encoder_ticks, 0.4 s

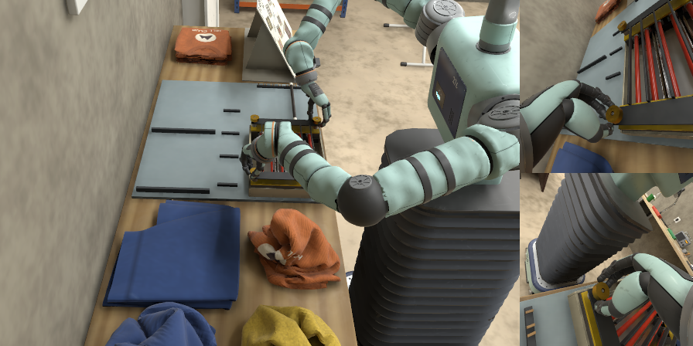R joints 94 76 -117 113 -58 58 58, 342 -241 79, 0 0 -100, -59 81 0, 25, tips 5 21 103, 22 58 105, 6 59 105. L joints 75 38 -76 90 79 -51 32, 529 3 80, 0 -1 -100, -60 80 -1, 12, tips 3 -30 101, 21 -60 106, 5 -50 104. Torso joints 258. Base. Camera 563 979 927, -4 -75 -66, -100 1 5
3112,2913,721,3330,1383,2708,2709,25,5,21,103,22,58,105,6,59,105,2898,2485,1187,3069,2945,1466,2417,12,3,-30,101,21,-60,106,5,-50,104,258,0,0,2048

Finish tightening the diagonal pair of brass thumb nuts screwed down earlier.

3112,2913,721,3329,1383,2709,2709,34,13,15,104,20,63,105,6,63,106,2899,2484,1187,3068,2947,1466,2417,34,12,-17,104,20,-62,106,5,-63,106,258,0,0,2048
